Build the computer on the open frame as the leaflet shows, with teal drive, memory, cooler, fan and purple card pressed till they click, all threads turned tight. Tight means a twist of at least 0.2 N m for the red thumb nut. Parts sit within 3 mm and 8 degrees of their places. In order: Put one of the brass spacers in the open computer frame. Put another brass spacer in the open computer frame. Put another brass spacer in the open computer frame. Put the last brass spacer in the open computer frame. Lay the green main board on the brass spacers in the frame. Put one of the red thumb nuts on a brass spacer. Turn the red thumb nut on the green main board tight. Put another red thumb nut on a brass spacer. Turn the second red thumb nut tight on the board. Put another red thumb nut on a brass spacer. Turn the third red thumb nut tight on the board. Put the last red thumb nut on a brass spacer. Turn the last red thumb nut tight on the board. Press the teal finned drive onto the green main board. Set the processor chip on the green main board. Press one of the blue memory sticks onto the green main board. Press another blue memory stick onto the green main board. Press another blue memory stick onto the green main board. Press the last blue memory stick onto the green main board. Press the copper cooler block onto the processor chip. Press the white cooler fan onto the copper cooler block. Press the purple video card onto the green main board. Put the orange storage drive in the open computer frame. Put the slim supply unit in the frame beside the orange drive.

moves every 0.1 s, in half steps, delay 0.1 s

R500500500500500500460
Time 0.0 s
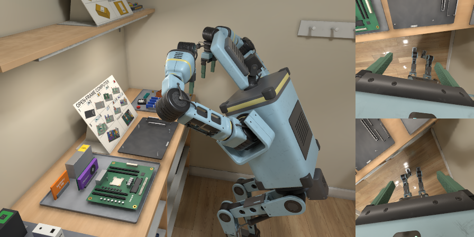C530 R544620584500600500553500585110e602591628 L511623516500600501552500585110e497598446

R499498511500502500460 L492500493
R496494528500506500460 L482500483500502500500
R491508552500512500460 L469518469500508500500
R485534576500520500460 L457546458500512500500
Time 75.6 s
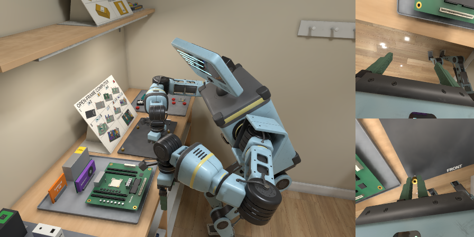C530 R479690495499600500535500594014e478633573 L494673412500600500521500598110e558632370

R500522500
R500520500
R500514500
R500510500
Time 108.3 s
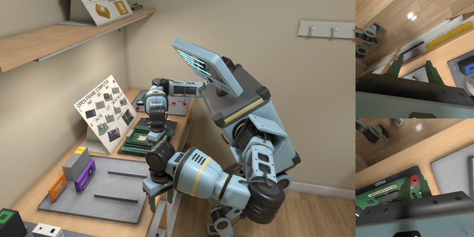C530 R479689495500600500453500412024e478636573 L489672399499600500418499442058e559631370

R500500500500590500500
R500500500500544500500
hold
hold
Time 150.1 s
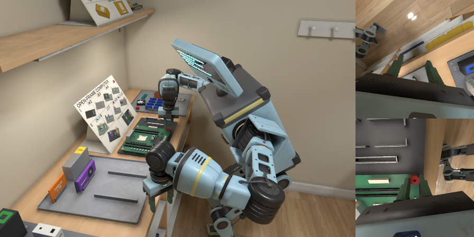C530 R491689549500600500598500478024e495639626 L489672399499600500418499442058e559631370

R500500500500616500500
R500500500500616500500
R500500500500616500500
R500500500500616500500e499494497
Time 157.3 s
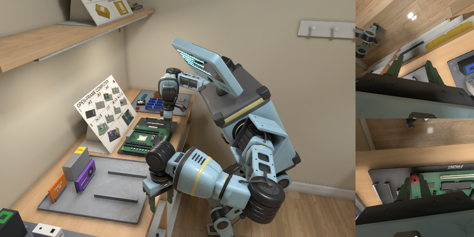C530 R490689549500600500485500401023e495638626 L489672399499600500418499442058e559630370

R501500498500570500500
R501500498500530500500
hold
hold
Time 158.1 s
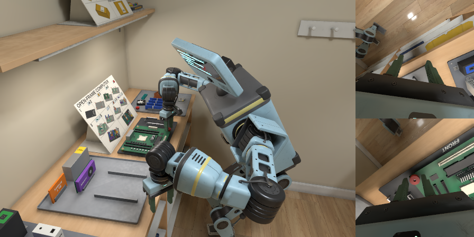C530 R491689549500600500446500416034e495637626 L489672399499600500418499442058e559630370

R500496500
R500478504500494500500
R498460515500482500500
R495462550500458500500
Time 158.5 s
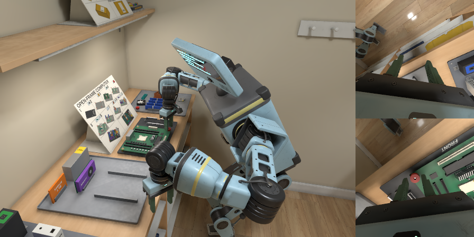C530 R490686549500600500449500414034e495636626 L489672399499600500418499442058e559630370

R493472586500434500500
R493488597500422500500
R495498591500416500500
R493502581500414500511e574504556
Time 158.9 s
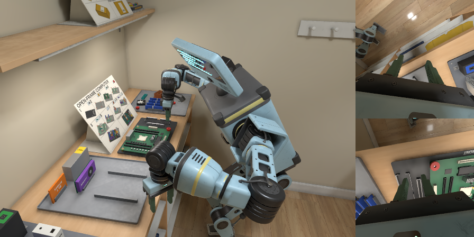C530 R489681566500600500494500400034e508636639 L489671399499600500418499442058e559630370

R495502578500414500500
R496502576500416500500
R497502574502414501500
R500502573502412501500
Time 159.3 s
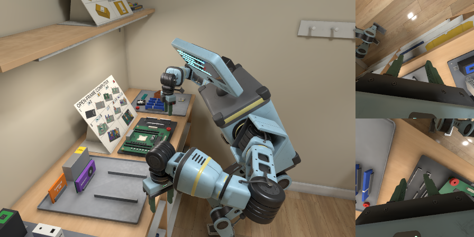C530 R488682583500600499554499416045e524637650 L489672399499600500418499442058e559631370

R501502572500412500500
R503502573500412500500
R503502573502412501500
R505502572502412501500
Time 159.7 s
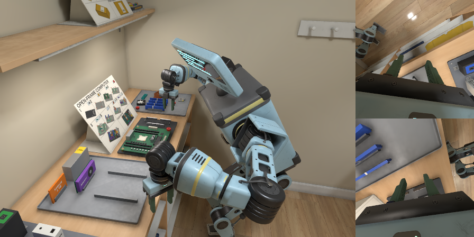C530 R489682599500600499594500466045e539638656 L489672399499600500418499442058e559630370

R505502572500412500500
R509502574500412500500
R511502575502414501500e558506507 Le498500499
R511502578502414501500
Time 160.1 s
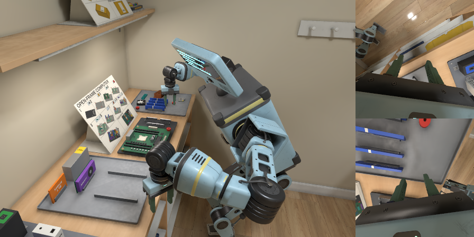C530 R490683615500600500596500529045e552638658 L489672399499600500418499442058e559630370

R514504581500416500500
R516506585500418500500
R517512588502426501500
R517522588502434501500e543506497
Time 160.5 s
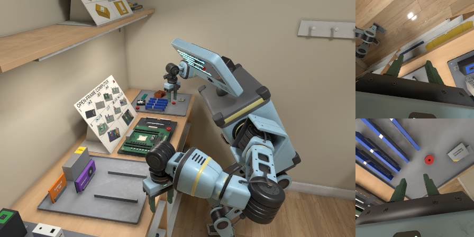C530 R494683633500600499562500579045e565639659 L489672399499600500418499442058e559631370

R512530569503454499500
R505534535502480501500
R501526510
R499512502
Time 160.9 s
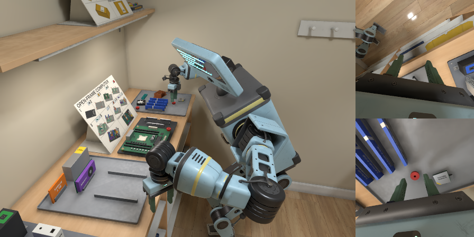C530 R496690645500600500539500592045e572640658 L489672399499600500418499442058e559630370

hold
hold
hold
R500510500
R498522499499500497500
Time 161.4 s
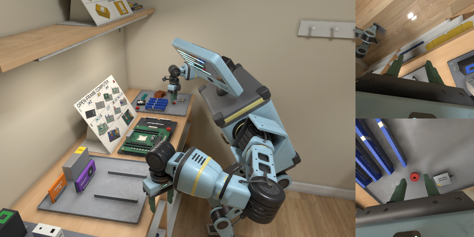C530 R496691645500600501539499592045e573639658 L489672399499600500418499442058e559630370

R498520499
R500510500
R500504500
hold
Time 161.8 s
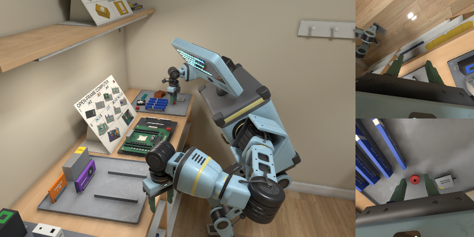C530 R496694645501600500539499592045e572639658 L489672399499600500418499442058e559630370

hold
R500500500500500500460
R500500500500500500460
R500500500500500500461
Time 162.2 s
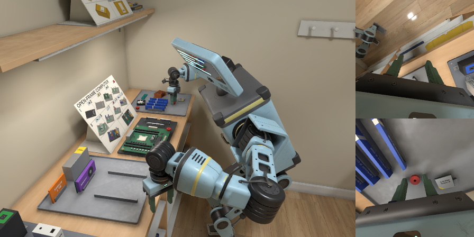C530 R496694645501600500539499592032e572639658 L489672399499600500418499442058e559630370

hold
hold
hold
R500476500
R498452495500498500500
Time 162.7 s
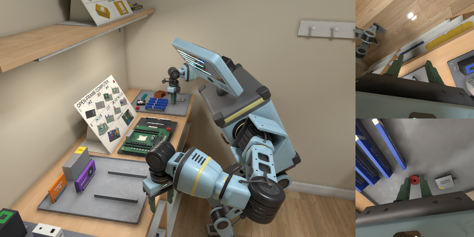C530 R496693645501600500539499592024e572639658 L489672399499600500418499442058e559630370

R486440472500492500500
R468442443500484500500e445504504
R450460417500476500500
R440480402500470500500
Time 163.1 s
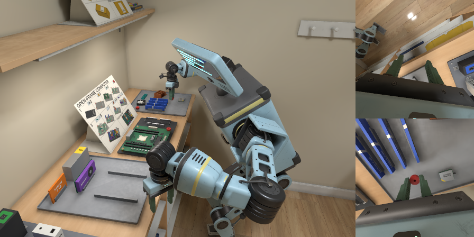C530 R489681634501600500529499596024e561639659 L489672399499600500418499442058e559631370

R436492393500466500500
R437494391500462500500
R437496391500458500500
R437496391499458502500e387494464
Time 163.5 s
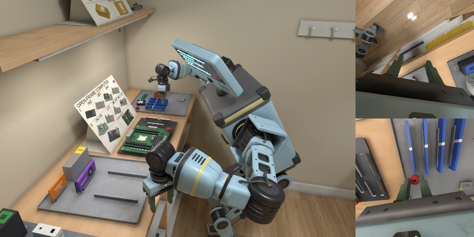C530 R475680611501600501501499600024e537638655 L489671399499600500418499442058e559631370

R436496393499458502500e390492451
R438494394499458502500e395490445
R439496392500458500500e397492435
R437496391500460500500e400496425
